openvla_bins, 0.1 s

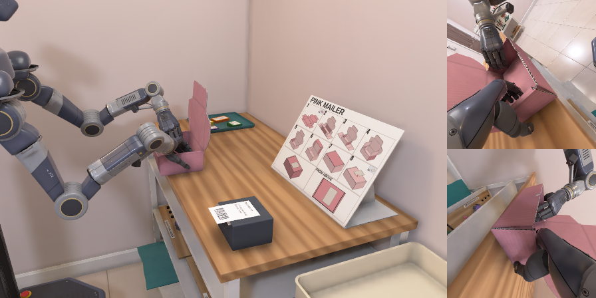R -134 55 1281, 63 61 47, -28 -39 88, 22, tips 16 31 123, 21 67 124, 4 69 125, -13 70 122, -27 73 109. L -215 -17 1473, 23 85 47, -32 -39 86, 63, tips 15 -9 125, 21 -87 126, 4 -88 126, -12 -86 121, -28 -92 108. Base. Camera 1419, 0 -93 -38

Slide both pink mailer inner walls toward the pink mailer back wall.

128 128 128 128 128 128 82 128 128 128 128 128 128 128 128 128 128 128 128 128 128 128 129 127 129 130 132 116 119 128 127 128 128 130 128 128 131 128 128 131 128 128 131 128 128 128 128
